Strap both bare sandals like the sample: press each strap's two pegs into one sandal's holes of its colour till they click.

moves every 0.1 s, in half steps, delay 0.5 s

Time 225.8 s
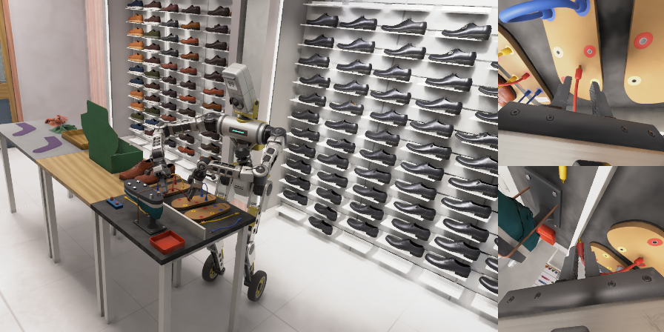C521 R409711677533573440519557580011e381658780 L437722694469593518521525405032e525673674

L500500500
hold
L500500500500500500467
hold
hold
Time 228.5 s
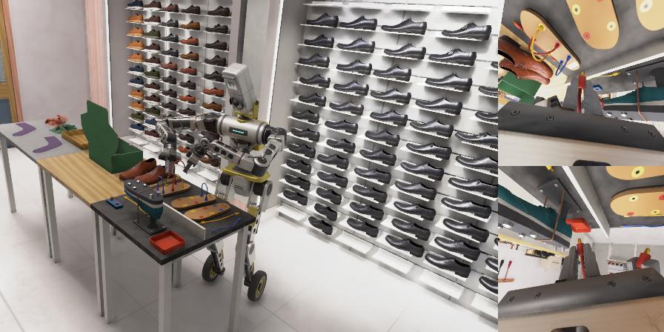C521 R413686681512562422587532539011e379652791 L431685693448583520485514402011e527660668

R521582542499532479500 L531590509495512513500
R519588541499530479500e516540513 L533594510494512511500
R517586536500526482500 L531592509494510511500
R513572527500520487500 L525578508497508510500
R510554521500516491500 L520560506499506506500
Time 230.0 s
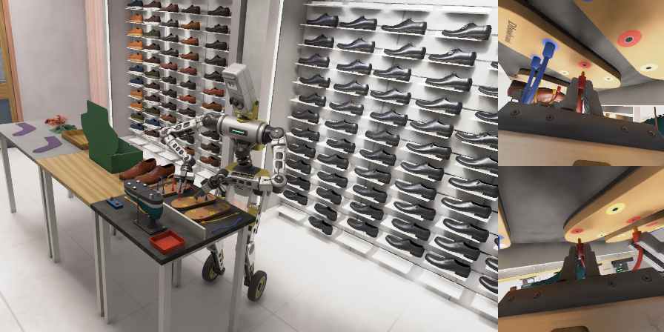C521 R423723701491562422599500488011e386670799 L445723697436573525463500407011e552683674

R500512500 L500512500
R499512502 L503512499
R501514503 L503516499
hold
R499512502 L501514498
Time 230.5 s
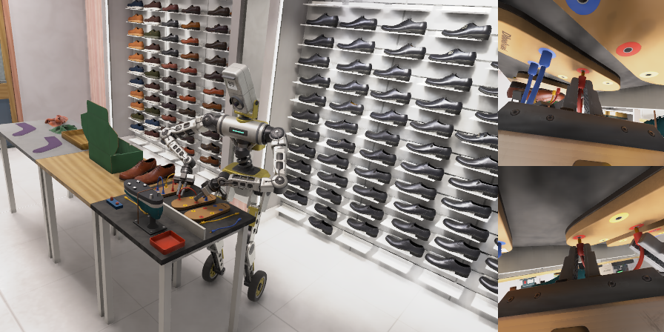C521 R423726701490562423599502488011e387672799 L445726697434571525463499407011e553684675

R499510502
hold
R499512502 L501512498
R498518504 L501518498
R500524504 L501526498
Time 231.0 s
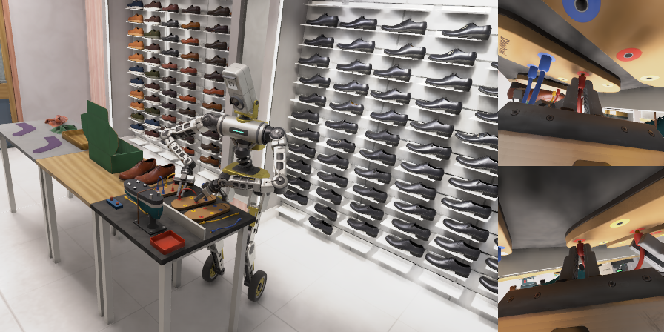C521 R423727701490561422599502488011e387672799 L446727697433570526463498407011e554685676

R500530504 L501532498
R500536504507502499500 L504538497
R499540506 L504540497
R499542506 L504544497
R499540506511500497500
L504542497
hold
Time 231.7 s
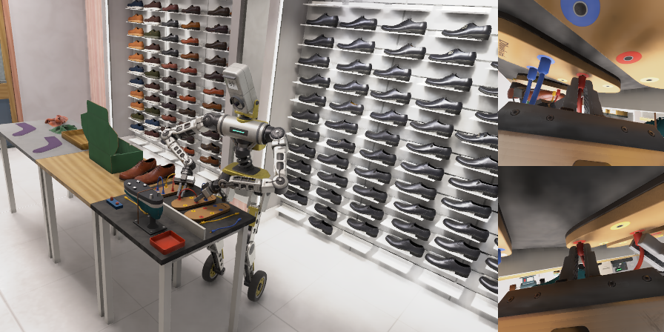C521 R423729701489560421599503488012e388674800 L446728697433569526463498407011e554685676

hold
R498520504511500497500 L501520498
R499504502511500497515 L498504499498500490516
R499500502 L498500499
R500500500
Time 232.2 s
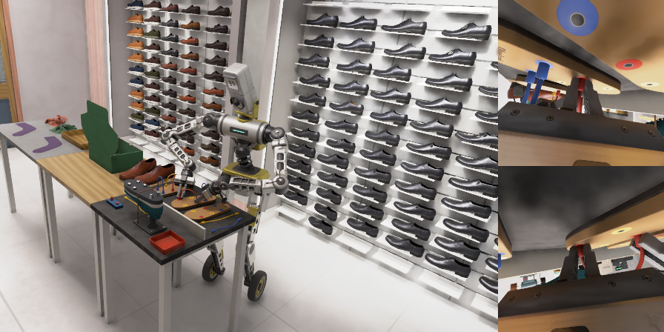C521 R423729701489559420599503488011e388674800 L446729697431568526463498407011e555686677

hold
hold
R500498500 L501498498
R501494503 L504492497
R502476514 L513476496e514484489
R503458524 L523458491e524476483
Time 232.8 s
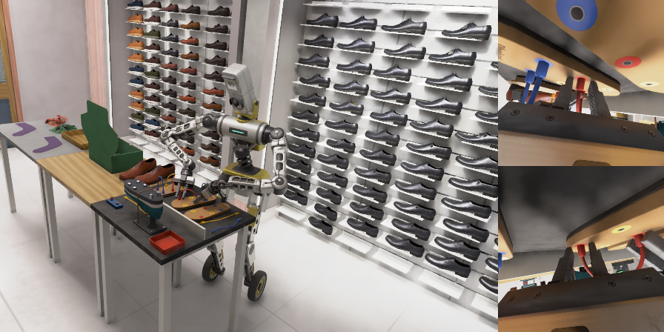C521 R423729701490562422599502488026e388673799 L446729697434571526463499407027e553686676

R505448530 L528450490e529474483
R503452529 L528452490e528476485
R502470517 L517470493
R501490507
R500500500
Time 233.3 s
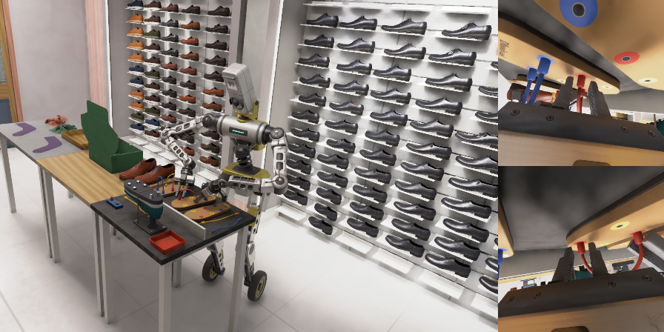C521 R423725703490563423599502488026e386670801 L447726696434571525463499407027e556683674

hold
L500500500
hold
R492496498504496505496
R479486498515488510500
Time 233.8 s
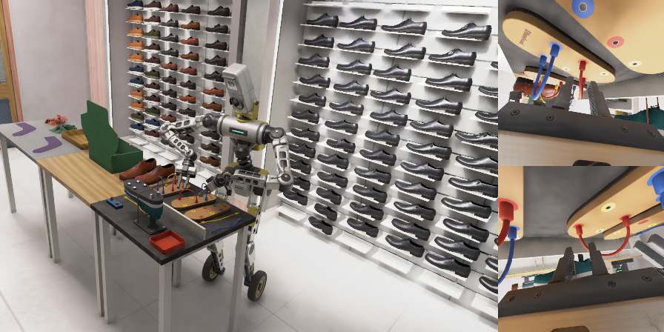C521 R424717708489563423599502488026e385665804 L452717695434571526463499407027e560679672

R463478497523480512500
R455476495527478514500
R446480495526478516500
R442484495526478516500
R438486493527478514500
R434488493527480514500
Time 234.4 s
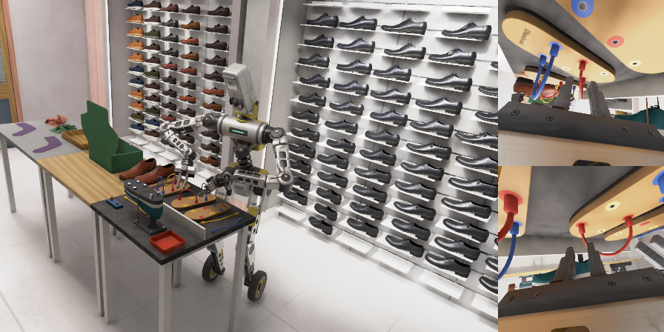C521 R421715707491567427600507494022e383660804 L452717695434571526463499407027e560679672

R429492493527480514500
R427496493527478514500
R428498492527478514500e493494469
R425500493526478516500
R425504493526478516500
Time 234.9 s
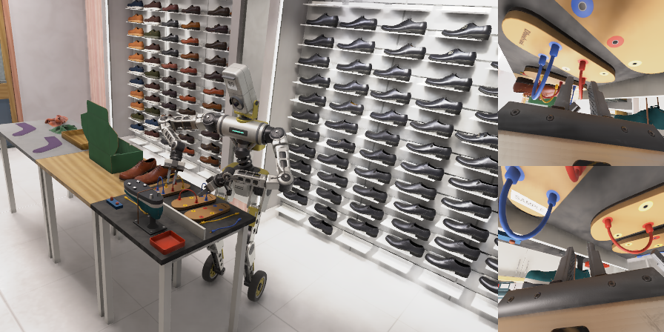C521 R405710705494582443597519517022e381653802 L452717695434571526463499407027e560679672

R425510493526478516500
R426512491526478516500
R428514492526478516500
R431516494526478516500
R433520494526478516500
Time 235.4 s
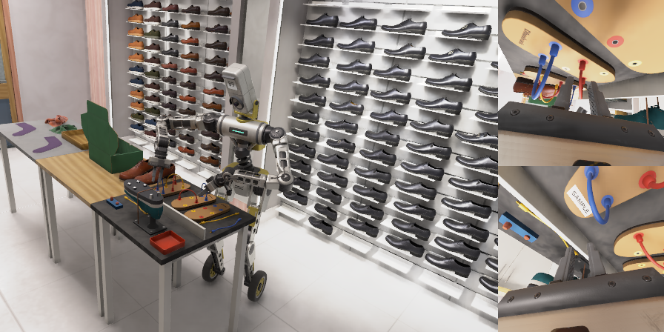C521 R386709703491592463588524540022e380652794 L452717694434571526463499407027e560679672

R440524494526480516500
R445526494526480516500
R451530495526478516500
R459534497526478516500
R472528497519484512500
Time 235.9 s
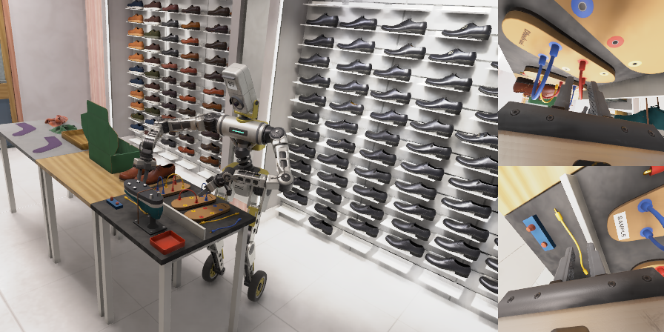C521 R367713701484597483574523563022e380654781 L452717695434571526463499407027e560679672

R486514497508492506500
hold
hold
hold
R496522500500508500496
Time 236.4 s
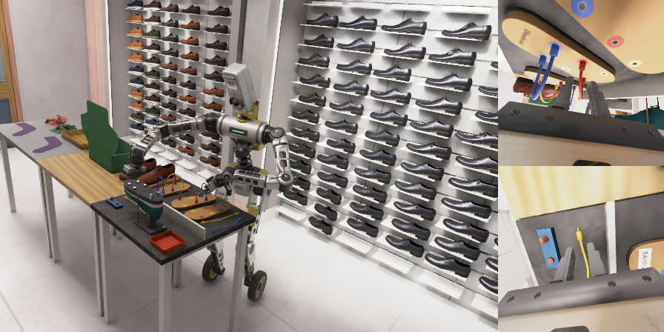C521 R354721700473596502558514580022e382657768 L452717695434571526463499407027e560679672

R490542502500514500500
R490548502500512500500
R491540500499508502500
R495534502
R495526502
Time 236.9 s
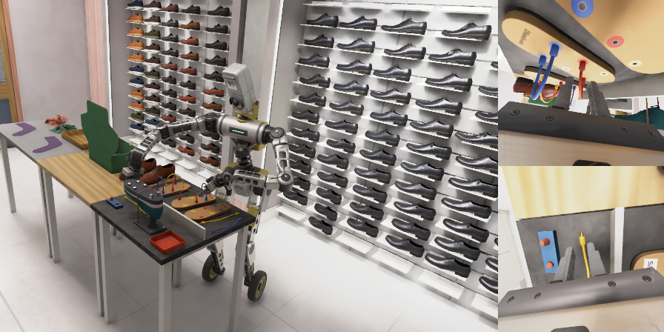C521 R352723700471596504558514580018e383658767 L452717695434571526463499407027e560679672

R496518500
R496512498
R498506499
hold
hold
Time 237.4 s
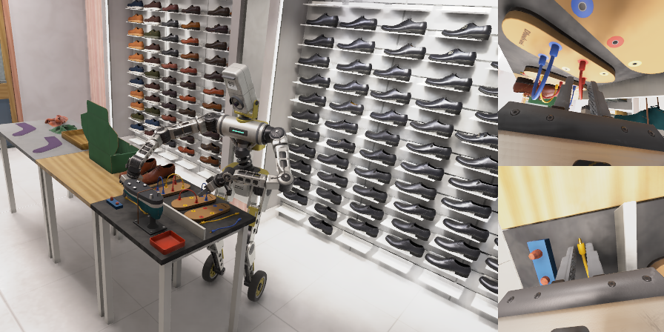C521 R350733700471596506563515577018e385662764 L452717695434571526463499407027e560679672

R500500500500500500481
hold
hold
hold
hold
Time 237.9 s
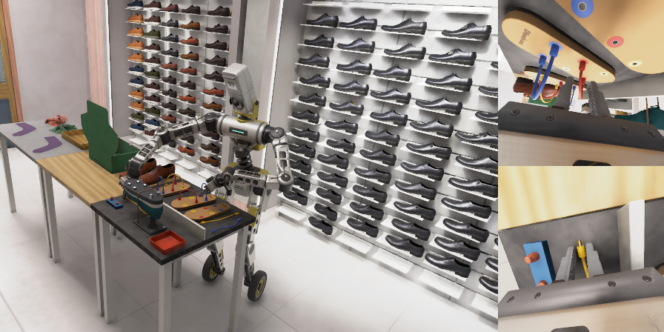C521 R350735700471596505563515577018e385663764 L452717695434571526463499407027e560679672

hold
R504478500 L501500498498494499506
R509452500e487472511 L502500496496488498500
R513424498 L504498497496486498500
R514408498 L504498497496486498500
R510394498 L505500496496488498500
R503390499 L505500496495488497500
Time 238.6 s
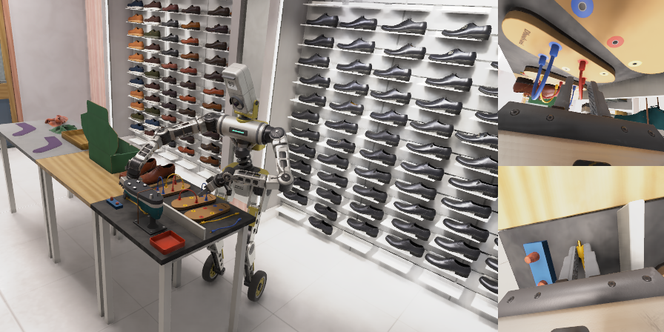C521 R350734700471596506562515577011e385662764 L452717694434571524464498407031e560679672

R501390498 L505500496495486497500
R500390500 L503498495496486498500
R503388499 L504500493497486496500
R511390497501500498500 L505500494496488498500
R528396494497500492500e500460491 L505500494496488498500
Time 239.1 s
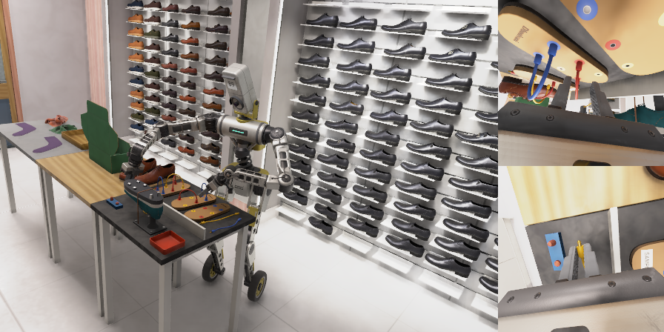C521 R353709700471595505562515577011e381652768 L453717693433573513476495403033e561681674

R546404490491500486500e499462493 L506498492496486498500
R566422487487498477500e501474498 L505498494495486497500
R583442483483498471500e500488500 L505500494495486497500
R599464479481498467500e499502506 L504500493496486498500
R610478479480498465500e499508506 L505500491496486498500
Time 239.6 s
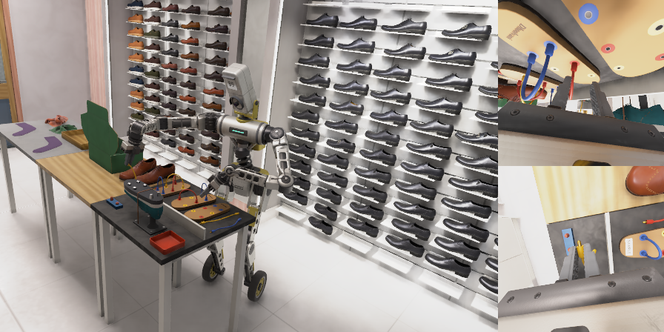C521 R355680699473596505563514577011e381642766 L454717692434575503487493401033e561682675

R615492479482496466500 L506500492497488496500
R618498478481496467500 L506498492495488497500
R618504476481496467500 L505500494495486497500
R618506476481496467500 L505502494496486498500
R616516477482496466500 L505500494497488496500
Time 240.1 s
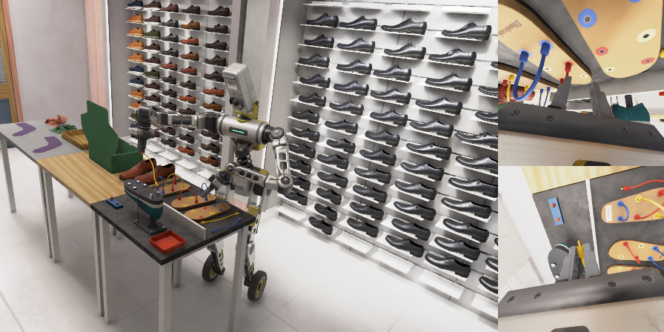C521 R378665694498599489564510576011e381639767 L456717690436576491500489401033e560685676

R608526479480496465500e500534513 L506500492497488496500
R593542481479496467500 L504500493495486497500
R578560484479496467500 L505500496495486497500
R558580488479494467500 L505500496496488498500
R538594493482494470500 L505500494496488498500
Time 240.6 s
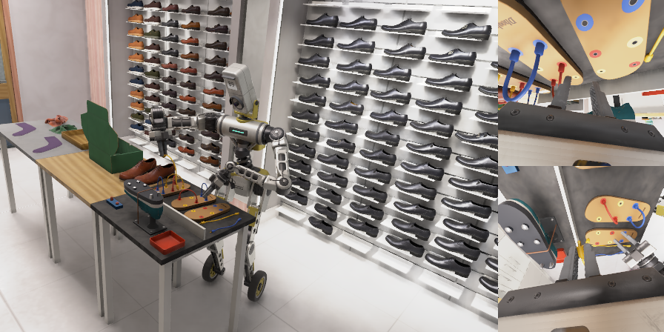C521 R409666689527593473564504577011e381646767 L457717688439577481512486402033e559686677

R520596497486496479500 L504500493496486498500
R505590498492500489500 L503500495496486498500
R500576500 L505500496495486497500
R499562502 L505500496496486495500
R499544502 L502500496497490496500
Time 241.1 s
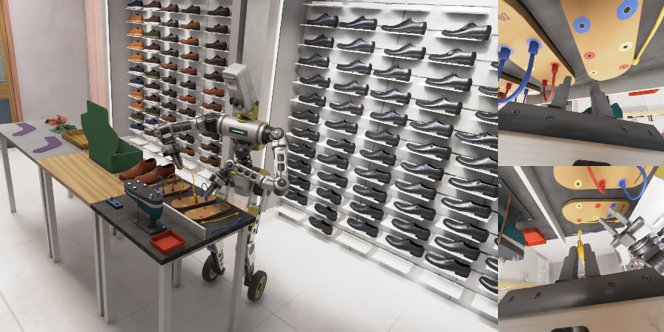C521 R428683685553575460560499580011e382659775 L459717686444578471523481404033e556688679

R500530500 L502500496498492499500
R500520500 L501500498498492499500
R500512500 L500500500498494499500
R500506500
hold
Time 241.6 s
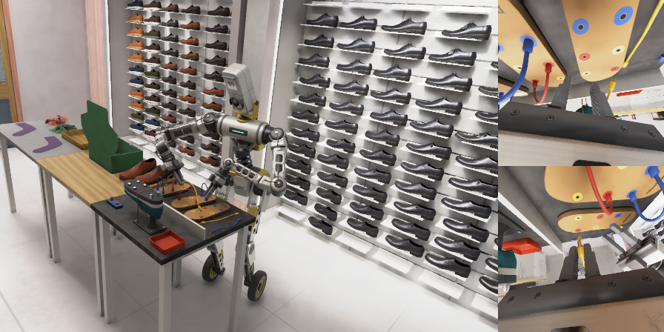C521 R429702685557570458560499580011e384667779 L459717685450578462534478409033e553690680

hold
hold
L491502466501500498500e500484487
L477504432504500497500e498474478
L467514411506500497500e490474479
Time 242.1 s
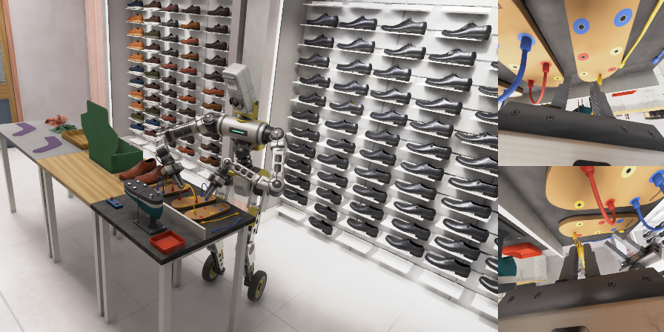C521 R429705685557571458560499580011e384668779 L459717685452578460537476410033e551691681

L463524415508500497500e483482485
L465530432505500498500
L472532454503500499500
L478530473
L485522485500500500500
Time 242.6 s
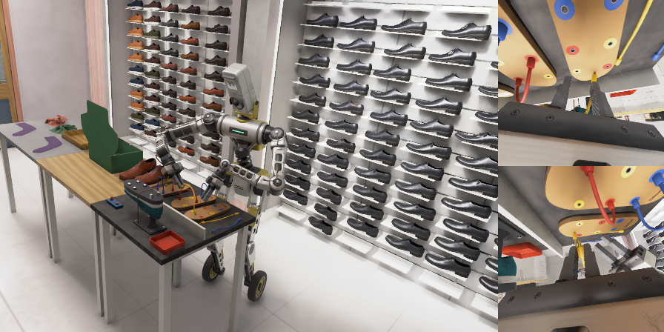C521 R429705685557571458560499580011e384668779 L455718673453580461537478410033e550687678

L494514495
L498504499
L500500500
hold
L500500500500500500467
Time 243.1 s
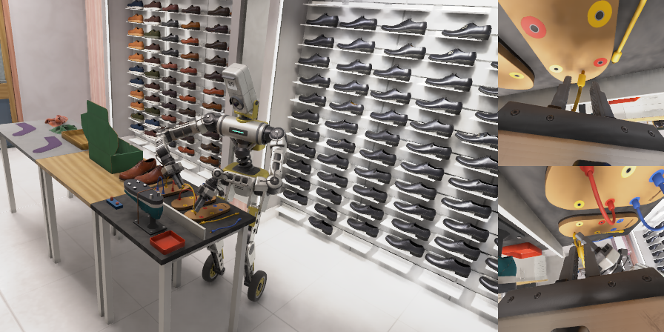C521 R429705685557571458560499580011e384668779 L449726661454581464537480409033e546686677

hold
hold
hold
hold
hold
R504500497 L503474499
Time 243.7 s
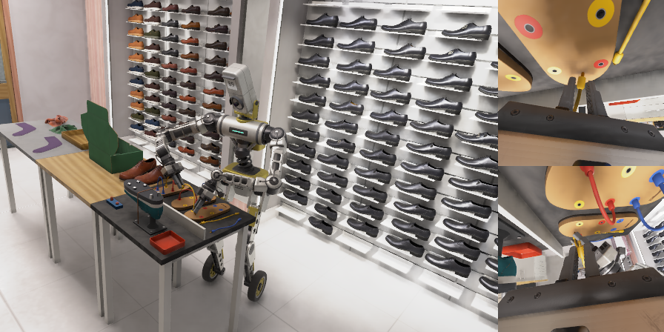C521 R429705685557571458560499580011e384668779 L448726661454581464537480409012e545686677

R505500494501500503500 L506446497
R513500489503500504500e500494482 L514422489498500499500
R517500484503500504500 L520412488497500496500
R525502477502500505500 L527404483497500496500
R534506470503500506500 L538408479496500495500
R546512459505500507500 L551420470494500495500
R555520450505500507500 L562436463492500494500
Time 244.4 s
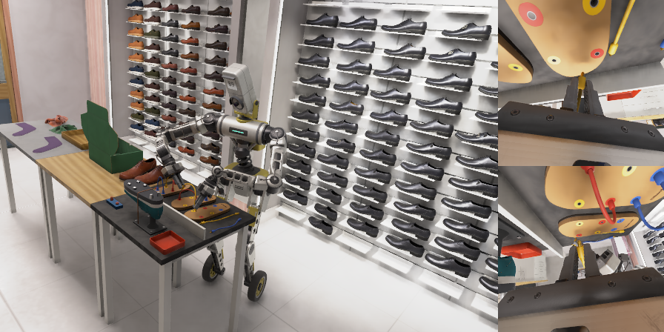C521 R430705684556572459560499580011e384668777 L450717660454581463537479409012e546683675

R563534445505500507500 L569468459492500494500e559470486
R563548445504500509500 L570502460492500494500
R554562452504500509500 L560536466492500494500
R542568463505500507500 L546556472494500495500
R528564476504500505500 L529560483495500497500
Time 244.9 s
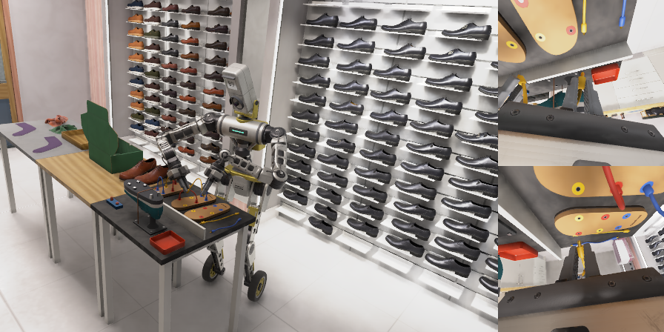C521 R440708675552576462560500580011e388670764 L461694654458581459535473410011e553673668

R516550486503500504522 L519548490496500498500
R505528494 L509528496
L503508499498500499500
R499500502
L499500502
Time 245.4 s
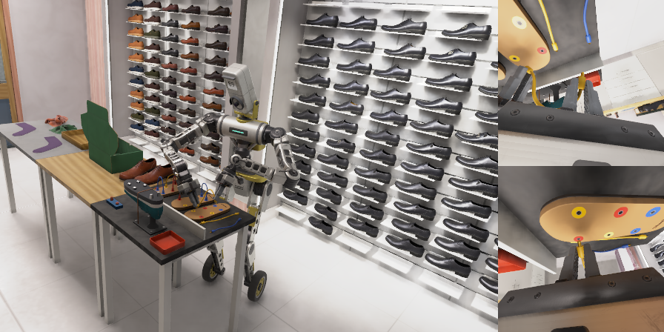C521 R453723663547581466559500580011e400677749 L475703646462580454534466412011e567673670

hold
hold
hold
R493486505
R485472512
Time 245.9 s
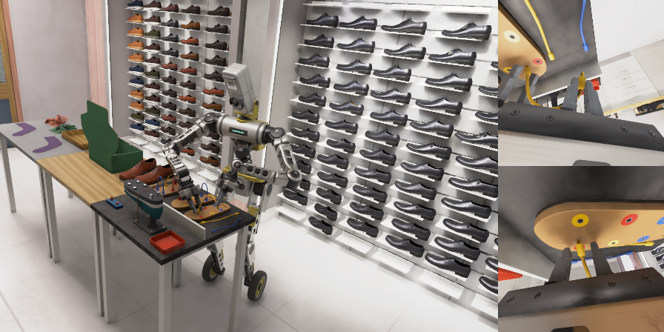C521 R454727663546582466559500580033e401678748 L477706645462580453534465413011e569674671

R475456518e471474517
R468446517501500503500
R457446500505500507500
R448456482508500511500
R449472473510500512500
R458488476510500512500
